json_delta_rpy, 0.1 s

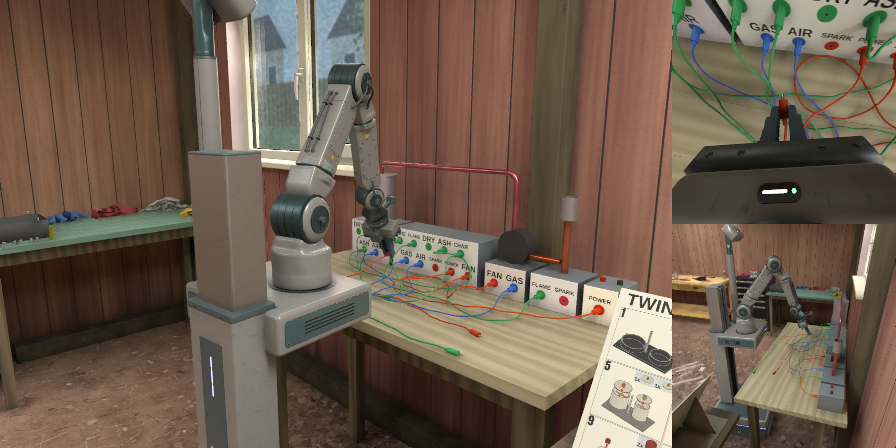R 531 99 107, 50 6 -86, 11 -99 0, 12. Base. Camera -765 -890 522, 71 67 -19, 68 -73 -2

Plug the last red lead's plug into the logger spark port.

{"arm": {"position": {"x": 10.1, "y": -15.7, "z": -11.8}, "rotation": {"roll": -0.3, "pitch": 0.0, "yaw": -2.8}, "grip": 0.07}}
